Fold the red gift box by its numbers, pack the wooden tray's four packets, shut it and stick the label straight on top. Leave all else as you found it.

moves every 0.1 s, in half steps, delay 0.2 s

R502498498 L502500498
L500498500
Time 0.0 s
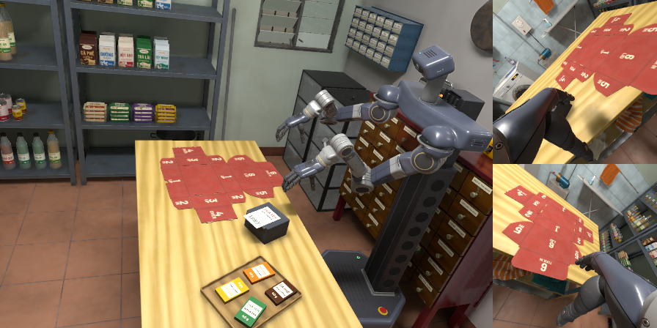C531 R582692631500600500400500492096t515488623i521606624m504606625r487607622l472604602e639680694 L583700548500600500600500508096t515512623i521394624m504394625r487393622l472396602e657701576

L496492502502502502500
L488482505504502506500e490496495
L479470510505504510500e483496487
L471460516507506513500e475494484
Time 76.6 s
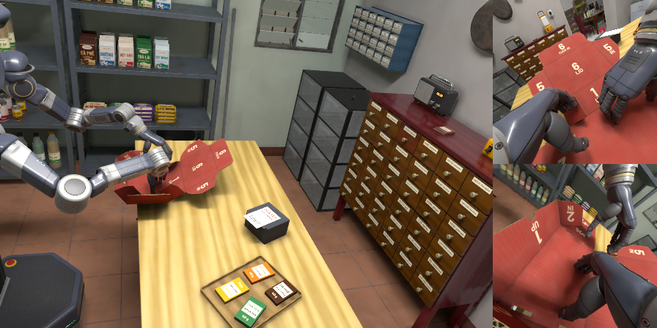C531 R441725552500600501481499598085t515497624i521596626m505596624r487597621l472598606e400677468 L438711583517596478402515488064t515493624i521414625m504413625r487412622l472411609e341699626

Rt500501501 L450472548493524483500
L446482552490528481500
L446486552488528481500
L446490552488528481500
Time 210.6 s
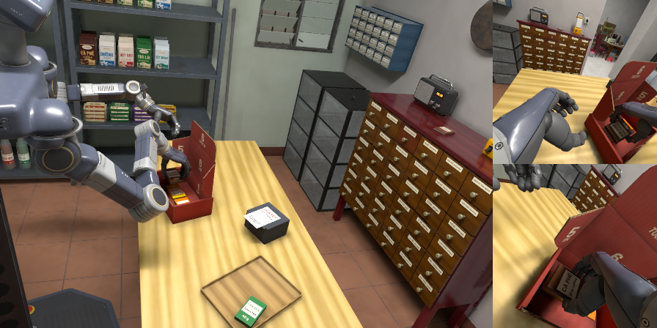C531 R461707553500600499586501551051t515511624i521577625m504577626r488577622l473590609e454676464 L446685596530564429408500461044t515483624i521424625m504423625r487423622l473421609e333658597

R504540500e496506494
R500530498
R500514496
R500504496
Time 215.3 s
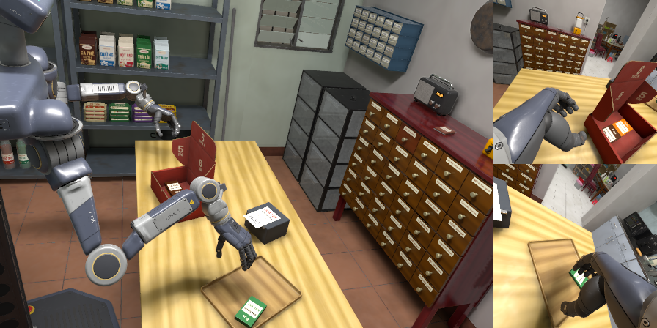C531 R523701443496599491597502474066t515506624i521587625m504587626r488588622l472590609e442679407 L446685595530564429408500461044t515483624i521424625m504423625r487423622l473421609e333658597

R562504419496538500500e540468505
R549504436496530498500e535474505
R524500468496514498500
R503498492
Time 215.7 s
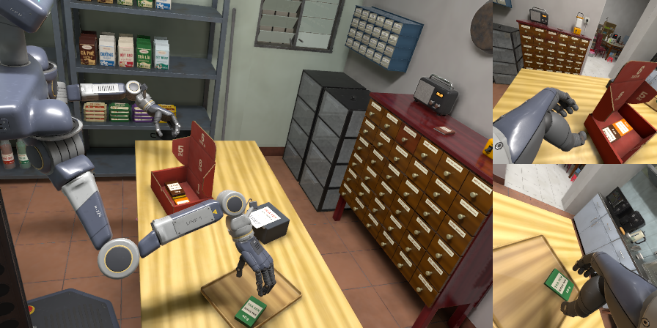C531 R537702426492599489586501449066t515506624i521587625m504587626r488588622l472590609e450673408 L446685595530564429408500461044t515483624i521424625m504423625r487423622l473421609e333658597

hold
hold
hold
hold
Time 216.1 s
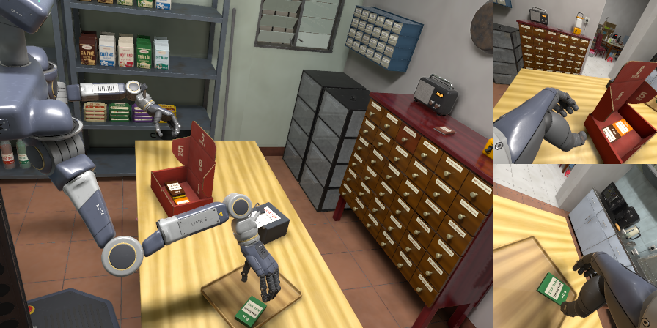C531 R539702424492599488584500446066t515506624i521587625m504587626r488588622l472590609e452671408 L446685595530564429408500461044t515483624i521424625m504423625r487423622l473421609e333658597

R500500500
hold
R498500500
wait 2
R498528502
R498558504
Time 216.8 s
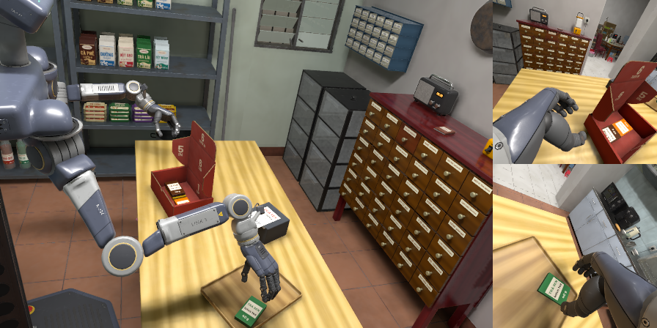C531 R539703424492599488584500446066t515506624i521587625m504587626r488588622l472590609e452671408 L446685595530564429408500461044t515483624i521424625m504423625r487423622l473421609e333658597

R498566504
R500558502
R498548500
R498538498e494506502
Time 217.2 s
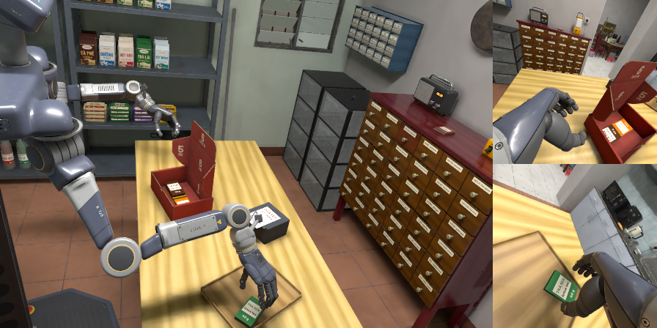C531 R539711424492599488584500446066t515506624i521587625m504587626r488588622l472590609e450674410 L446685595530564429408500461044t515483624i521424625m504423625r487423622l473421609e333658597

R498532498
R498528498
R498518500
hold
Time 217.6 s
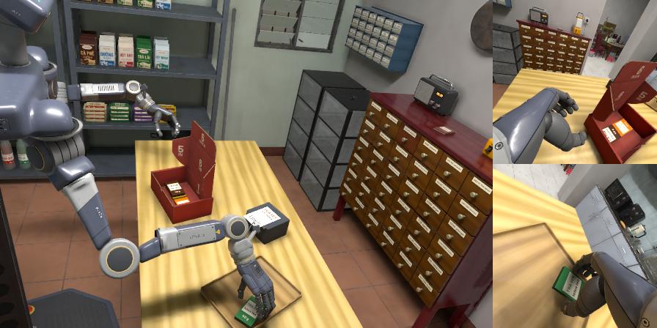C531 R539722424492599488584500446066t515506624i521587625m504587626r488588622l472590609e449677411 L446685595530564429408500461044t515483624i521424625m504423625r487423622l473421609e333658597

hold
Rt500504500i500496500m500496500r500496500l500496500
Ri500495500m500495500r500495500l500495500
Rt500504500m500495500l500496500
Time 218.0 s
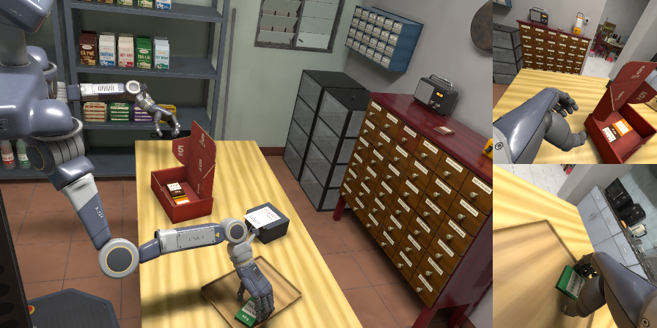C531 R539724425492599488584500446066t515506624i521587625m504587626r488588622l472590609e448677412 L446685595530564429408500461044t515483624i521424625m504423625r487423622l473421609e333658597

Rt500504500i500495500m500495500r500495500l500496500
Rt500504500i500495500m500495500r500495500l500495500
Rt500504500i500495500m500494500r500495500
Rt500504500i500495500m500494500r500495500l500496500
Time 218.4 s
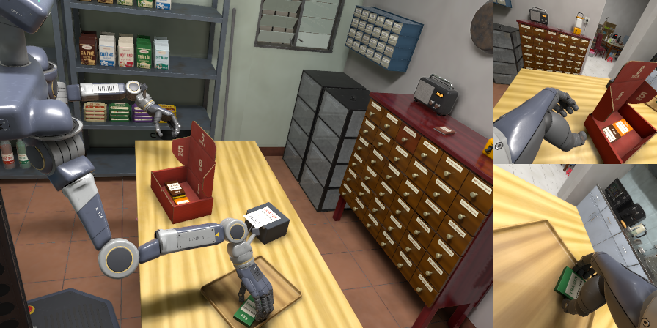C531 R539724425492599488584500446057t515511625i521583625m504582626r488582622l473584609e448677412 L446685595530564429408500461044t515483624i521424625m504423625r487423622l473421609e333658597

Rt500499500i500495500m500500499r500495500l500495500
Ri500495500r500495500l500495500
Ri500495500r500500499l500495500
Ri500495500l500495500
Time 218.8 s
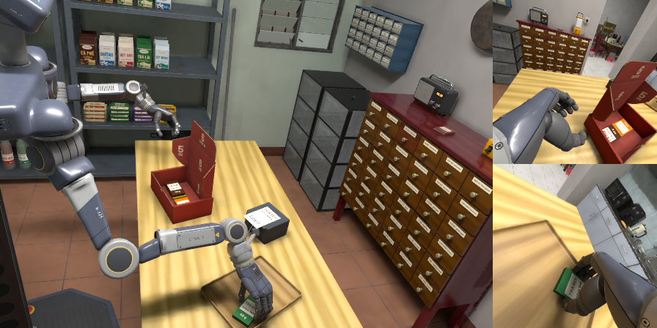C531 R539724425492599488584500446053t515511625i521578625m504578626r488576622l473577609e448677412 L446685595530564429408500461044t515483624i521424625m504423625r487423622l473421609e333658597

Rt500504500i500499500m500499500r500499500l500501500
Rt500509499i500497499m500498500r500499500l500502500
hold
Rt500509499i500495499m500498500r500499500l500499500
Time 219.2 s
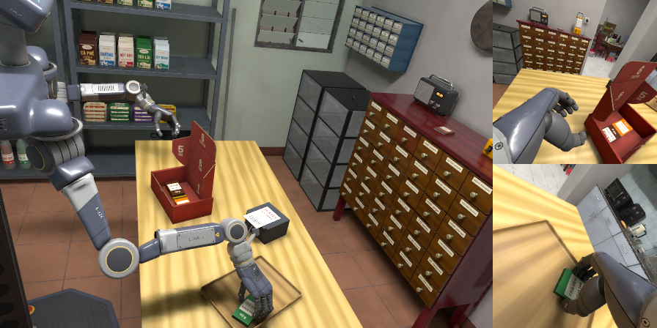C531 R539724425492599488584500446053t515510625i521577626m504579625r487576622l473574609e448677412 L446685595530564429408500461044t515483624i521424625m504423625r487423622l473421609e333658597

Ri500494500m500497500
Rt500507500
hold
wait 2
R498472500
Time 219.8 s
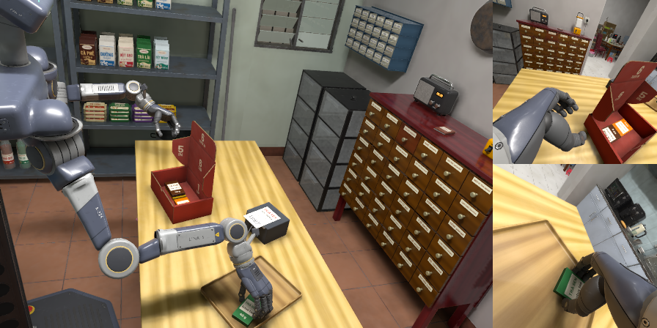C531 R539724425492599488584500446051t515512624i521577626m504577625r487575622l473574609e448677412 L446685595530564429408500461044t515483624i521424625m504423625r487423622l473421609e333658597

R498444500
R500432498
R498438498
R498460498e511484491
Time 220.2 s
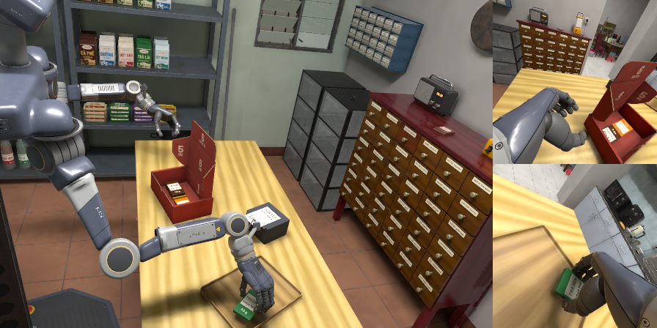C531 R539717425492599488584500446051t515512624i521577626m504577625r487575622l473574609e449676411 L447685595529564429408500461044t515483624i521424625m504423625r487423622l473421609e333658597

hold
hold
hold
R474490530500488500500
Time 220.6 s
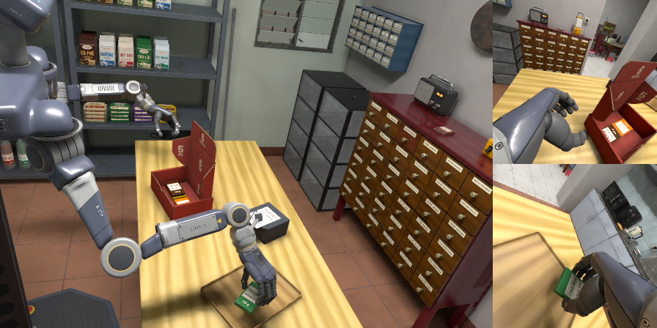C531 R539710425492599488584500446051t515512624i521577626m504577625r487575622l473574609e451673409 L446685595530564429408500461044t515483624i521424625m504423625r487423622l473421609e333659597

R448480560500474500500
R437476573500468500500
R437476571500468500500e476516496
R439478571500468500500e480512498
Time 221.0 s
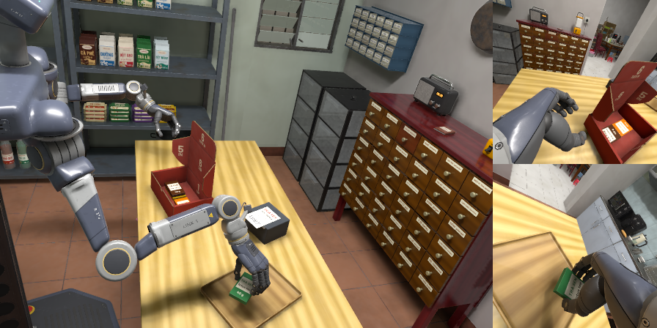C531 R532708433494599487590500457051t515512625i521577626m504577625r487575622l473574609e448676409 L447685595529564429408500461044t515483624i521424625m504423625r487423622l473421609e333659597

R441480571500468500500e484512501
R439482573500466502500e488512505
R438482575500466502500e490510507
R434486577500466500500e493510511
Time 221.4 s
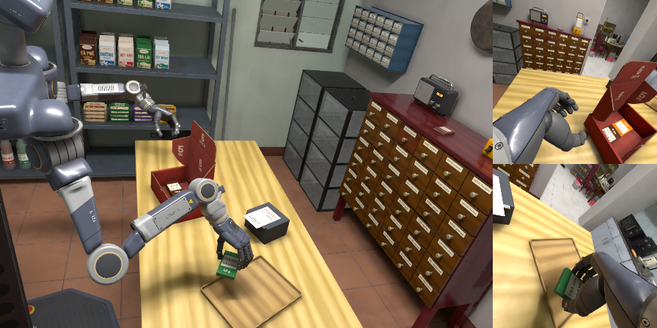C531 R521704447497599486597499477051t515512625i521577626m504577625r487575622l473573609e442680409 L446685595530564429408500461044t515483624i521424625m504423625r487423622l473421609e333658597

R432488579500464500500e495510512
R432490579500464502500e501506514
R432490579500464502500e507504515
R432492579500464500500e510504519
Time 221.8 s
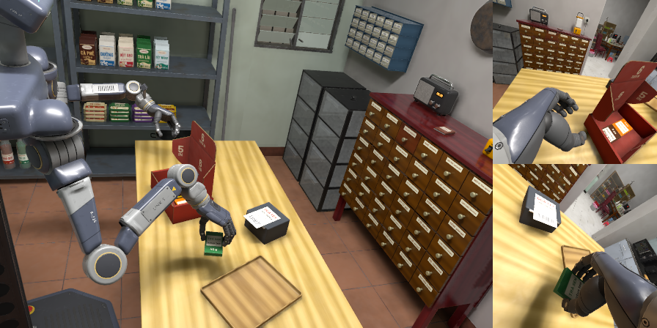C531 R505700467502599485600499507051t515512625i521577626m504577625r487575622l473573609e440682411 L446685595530564429408500461044t515483624i521424625m504423625r487423622l473421609e333659597

R434492579500466500500e516500523
R434490579500466500500e522498528
R434492579500466500500e527496534
R436494581500474502500e532496546
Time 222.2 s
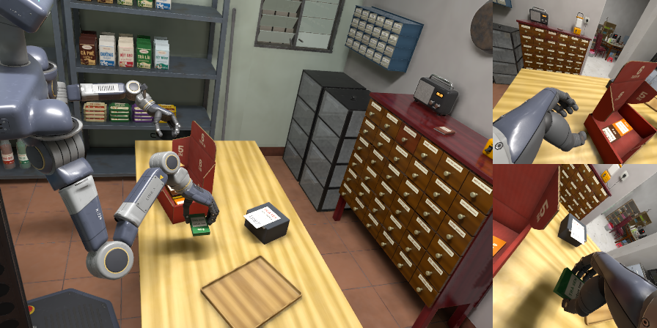C531 R490698484506599485594500534051t515512625i521577626m504577625r487575622l473573609e442683415 L446685595530564429408500461044t515483624i521424625m504423625r487423622l473421609e333658597

R440494583500482502500e535494559
R444496585500490500500e536492573
R449498586e534490582
R455500588e531486588
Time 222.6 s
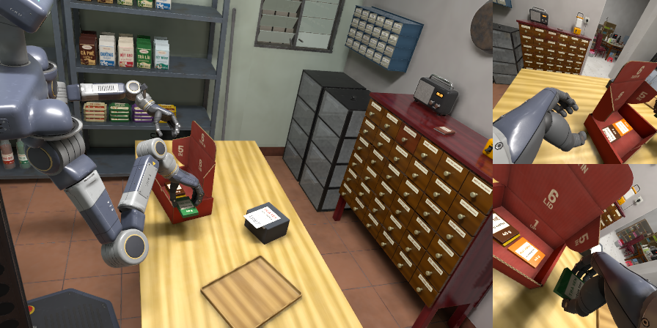C531 R476697503508599486586500550051t515512625i521577626m504577625r487575622l473573609e449682425 L446685595530564429408500461044t515483624i521424625m504423625r487423622l473421609e333658597

R463502587e525484588
R487506585e518482579
R508514578e513480563
R516534557e503492534
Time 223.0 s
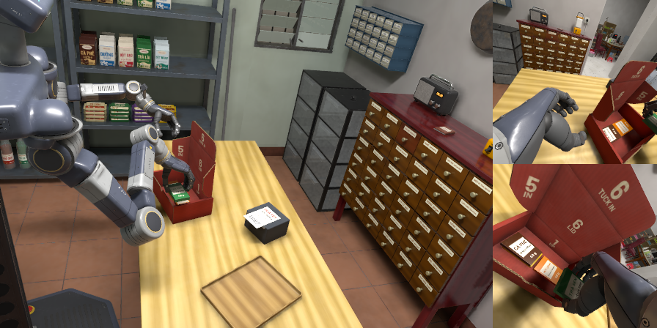C531 R468698523508599486586500551051t515512625i521577626m504577625r487575622l473573609e455679444 L446685596530564429408500461044t515483624i521424625m504423625r487423622l473421609e333658597

R519554535e493506511
R517566517e488514495
R515566507e485516487
R510560501e485516487
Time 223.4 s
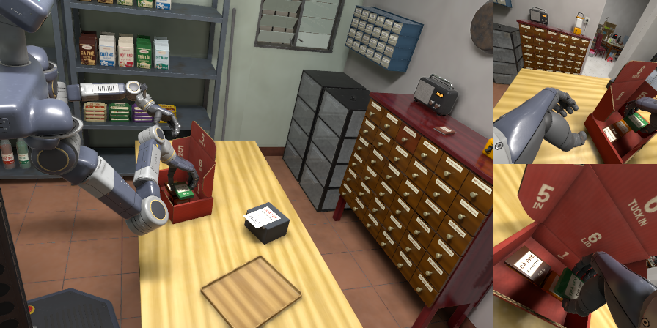C531 R471707535508599486586501550051t515512625i521577626m504577625r487575622l473573609e456677453 L446685596530564429408500461044t515483624i521424625m504423625r487423622l473421609e333658597

R506550500e487514491
R502538498e491510493
R500526498
R500512498
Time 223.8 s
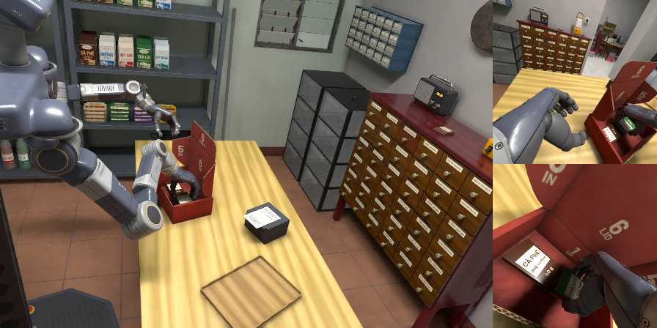C531 R473719536508599486586501551051t515512625i521577626m504577625r487575622l473573609e453681451 L446685596530564429408500461044t515483624i521424625m504423625r487423622l473421609e333658597

hold
R498502496
hold
Rt501506500i500496500
Rt500502500i500499500m500499500
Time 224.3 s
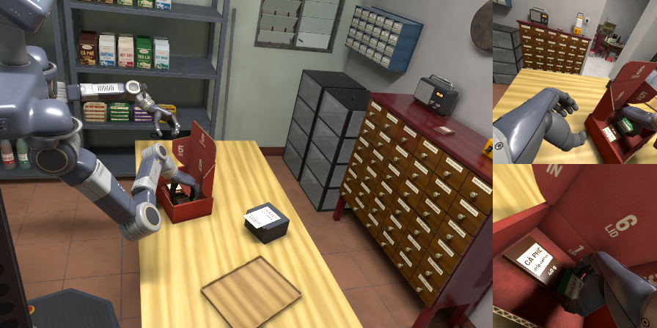C531 R474722536508599486586500550051t515512625i521577626m504577625r487575622l473573609e452681451 L446685596530564429408500461044t515483624i521424625m504423625r487423622l473421609e333658597

Rt500499500i500501500m500501500r500501500l500501500
Rt500498500i500502500m500502500r500503500l500503500
Rt500497500i500503500m500504500r500504500l500504500
Rt500496500i500504500m500505500r500505500l500505500
Rt500498500i500506500m500506500r500509500l500510500
Rt500500499m500504500r500507500l500509500
R500498498t500501500
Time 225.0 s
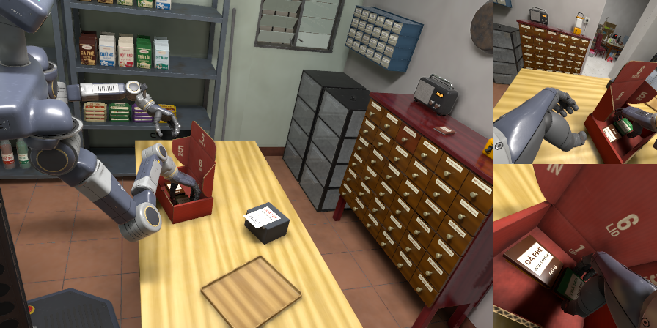C531 R473722536508599486586500551058t515508625i521580626m504581625r487579622l473578609e452682450 L446685596530564429408500461044t515483624i521424625m504423625r487423622l473421609e333658597

Rt500501500l500502500
R500490498502500500500l500501500
R499452492506500504500
R496414480511500507500
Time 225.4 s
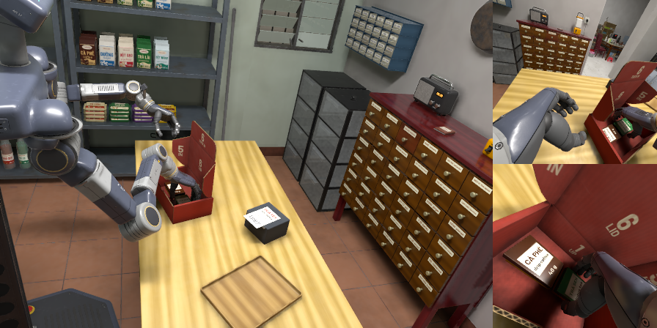C531 R474722536508599486586500551062t515508624i521585626m504585625r487585622l472587609e452682450 L446685596530564429408500461044t515483624i521424625m504423625r487423622l473421609e333658597

R487404461517500511500e507496465
R478414444523498512500
R480440425527496516500
R489462415530494520500
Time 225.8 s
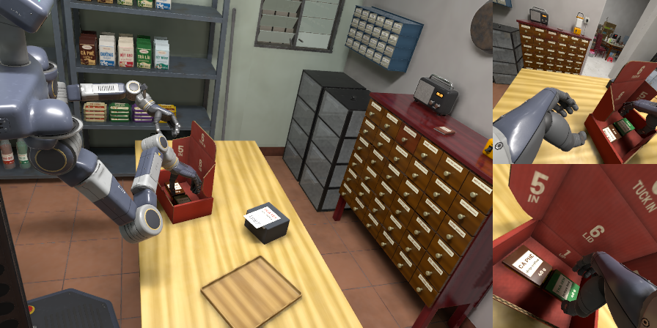C531 R472707532503600494586500551062t515508624i521585626m504585625r487585622l472587609e453681446 L446685596530564429408500461044t515483624i521424625m504423625r487423622l473421609e333658597

R505476413530494522500e419538412
R522482418530494522500e416530428
R538486419532494522500e422522446
R546488420532496520500e439514463
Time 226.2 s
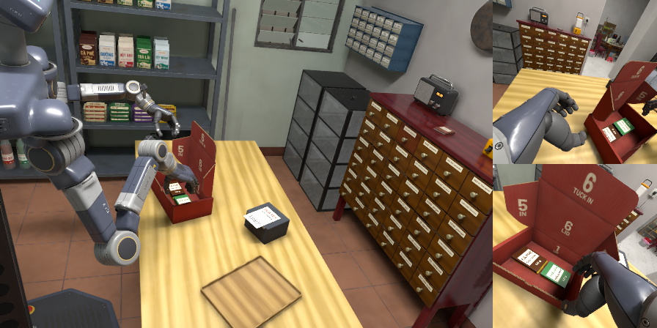C531 R470697516489598516584500554062t515508624i521585626m504585625r487585622l472587609e440689427 L446685595530564429408500461044t515483624i521424625m504423625r487423622l473421609e333658597

R553488430530496520500e470502472
R558486443530494522500e502490476 L504498498
R570480469532494522500e538476477 L524500500494500496500
R582476496530494524500 L544502505488500495500
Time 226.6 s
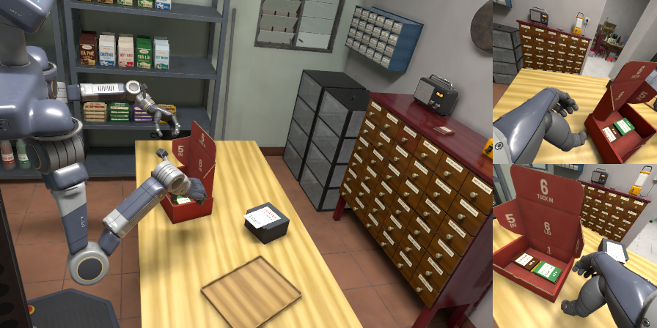C531 R479694500473589538582500557062t515508624i521585626m504585625r487585622l472587609e426692418 L446685595530564429408500461044t515483624i521424625m504423625r487423622l473421609e333659597

R589474515530494524500 L555502506485500493500
R588476525530496522500 L556502504485500493500
R583482542530498522500 L554502496486500495500
R573490561528500522500 L551500486490500495500
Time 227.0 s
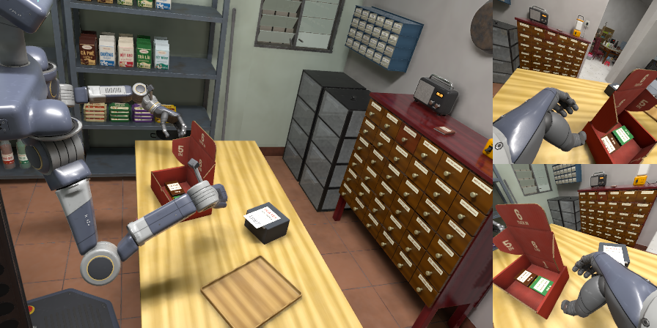C531 R496688499457572554579501562062t515508624i521585626m504585625r487585622l472587609e439685415 L455685596531558425408500462044t515483624i521424625m504423625r487423622l473421609e342661598

R548498581521502514500 L548498476e542498501
R521502589513502509500 L542498471498498498500e534494501
R503502560 L523498480
hold
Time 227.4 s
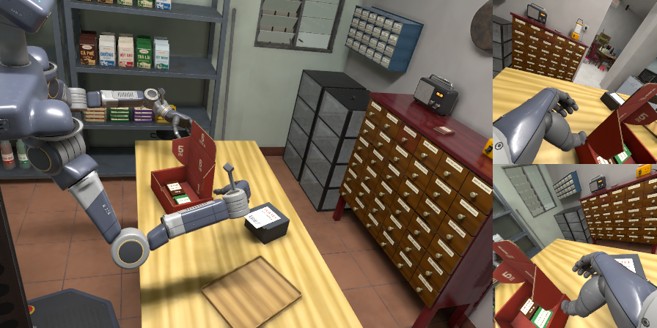C531 R512685512447552566578500563062t515508624i521585626m504585625r487585622l472587609e453679424 L467685593533551420407500462044t515483624i521424625m504423625r487423622l473421609e353662598

hold
hold
hold
R498500500
